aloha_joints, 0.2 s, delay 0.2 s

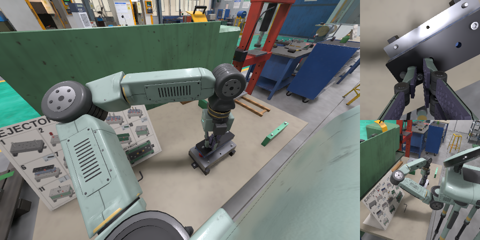R joints -9 112 68 126 59 94 -91, 387 -301 131, -1 0 -100, -52 -85 1, 9. Torso joints 619. Base. Camera 224 -47 505, 61 -42 -67, -57 -82 0
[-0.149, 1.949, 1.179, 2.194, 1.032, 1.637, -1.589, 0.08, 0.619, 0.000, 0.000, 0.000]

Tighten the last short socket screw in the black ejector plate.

[-0.074, 1.831, 1.128, 2.193, 1.097, 1.757, -0.849, 0.05, 0.618, 0.000, 0.000, 0.000]
